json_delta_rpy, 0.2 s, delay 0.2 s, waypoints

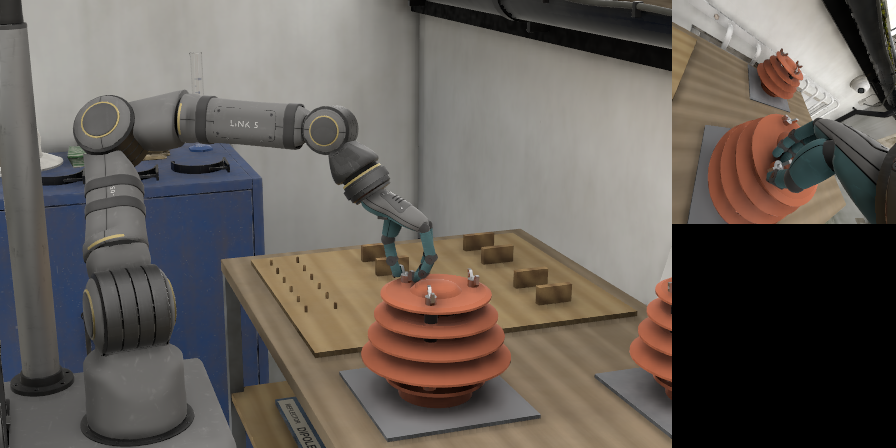R 429 -33 167, 1 0 -100, 73 -68 1, 17, tips 12 24 105, 20 52 106, 5 54 106. Base. Camera -31 -1295 628, 26 92 -28, 96 -28 -1

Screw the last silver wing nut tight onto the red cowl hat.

{"arm": {"position": {"x": 0.4, "y": 0.7, "z": 0.1}, "rotation": {"roll": 0.3, "pitch": 0.0, "yaw": 3.5}, "grip": 0.20, "thumb": {"thumb_x": 12.5, "thumb_y": 0.2, "thumb_z": -2.0}, "index": {"index_x": 0.0, "index_y": 8.5, "index_z": 0.0}, "middle": {"middle_x": -1.1, "middle_y": 0.3, "middle_z": -3.1}}, "base": {"forward": -0.1, "left": 0.2, "turn_left": 0.0}}
